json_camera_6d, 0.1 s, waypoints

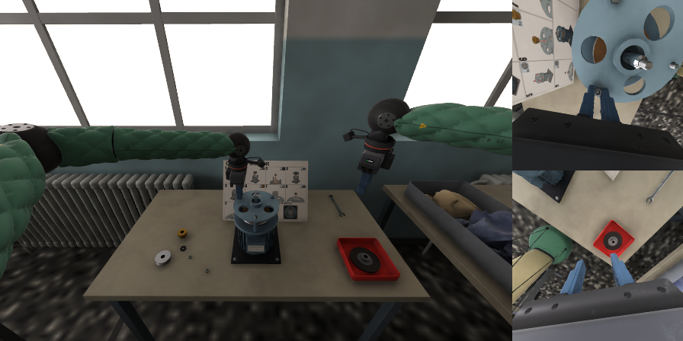R 327 46 585, 0 86 51, 64 -39 66, 46. L -64 94 760, 0 86 51, -6 51 -86, 12. Base. Head 0 30. Camera 709, 0 -86 -51
{"right": {"position": [0.327, 0.046, 0.585], "rotation": [-0.766, -0.326, 0.554, 0.643, -0.390, 0.659], "gripper": 0.046}, "left": {"position": [-0.064, 0.094, 0.760], "rotation": [0.998, 0.035, -0.055, -0.065, 0.511, -0.857], "gripper": 0.012}, "base": [0.000, 0.000, 0.000], "head": [0.001, 0.525]}

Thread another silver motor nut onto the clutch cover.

{"right": {"position": [0.327, 0.046, 0.586], "rotation": [-0.766, -0.325, 0.555, 0.643, -0.390, 0.659], "gripper": 0.046}, "left": {"position": [-0.064, 0.096, 0.761], "rotation": [0.998, 0.033, -0.056, -0.065, 0.511, -0.857], "gripper": 0.000}, "base": [0.000, 0.000, 0.000], "head": [-0.016, 0.533]}
